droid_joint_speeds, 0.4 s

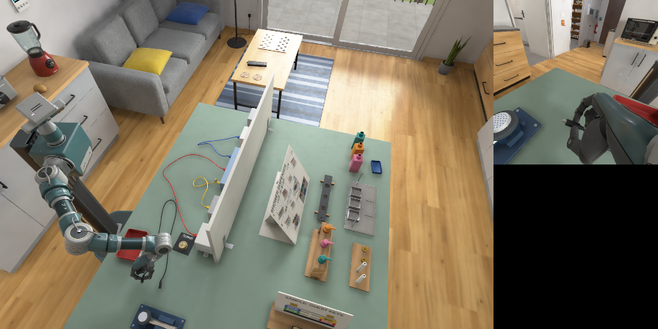R joints 89 54 -114 67 -95 110 24, 459 -501 920, -2 -49 -87, -100 5 0, 1, tips 18 35 106, 21 56 109, 6 45 61, -10 44 55, -22 43 50. Torso joints 722. Base. Camera 949 -870 2289, -2 60 -80, 100 3 -1

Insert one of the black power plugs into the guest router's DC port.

[0.02, 0.02, 0.01, 0.03, 0.00, 0.03, 0.01, 1.00, -0.001, -0.011, 0.007, -0.002, 0.010, 0.007, 0.000, 0.000, 0.003, 0.000, -0.001, 0.004, 0.000, 0.000, 0.000, 0.000, 0.000, 0.000, 0.000]
